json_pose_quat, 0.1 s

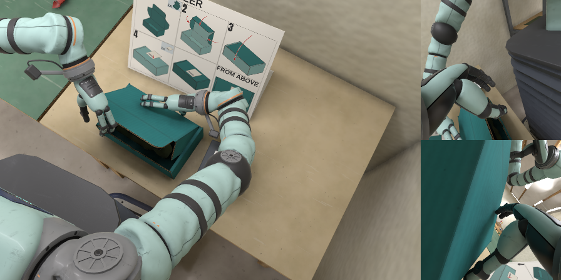R 428 -65 106, -6 61 -79, -34 73 59, 81, tips 12 -23 96, 17 102 96, 3 103 97. L 273 2 272, -40 2 -91, 21 97 -8, 40, tips 13 -13 105, 18 -65 105, 3 -66 105. Camera 105 -354 1050, 30 13 -95, 42 -91 1
{"right": {"position": [0.428, -0.065, 0.106], "rotation": [0.025, -0.172, 0.931, 0.321], "gripper": 0.081, "thumb": [0.012, -0.023, 0.096], "index": [0.017, 0.102, 0.096], "middle": [0.003, 0.103, 0.097]}, "left": {"position": [0.273, 0.002, 0.272], "rotation": [0.206, -0.112, -0.972, 0.015], "gripper": 0.040, "thumb": [0.013, -0.013, 0.105], "index": [0.018, -0.065, 0.105], "middle": [0.003, -0.066, 0.105]}}

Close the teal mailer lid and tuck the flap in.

{"right": {"thumb": [0.012, -0.024, 0.096], "index": [0.018, 0.101, 0.096], "middle": [0.003, 0.102, 0.098]}, "left": {"position": [0.283, -0.018, 0.282], "rotation": [0.317, -0.084, -0.945, -0.006], "index": [0.018, -0.065, 0.106]}}
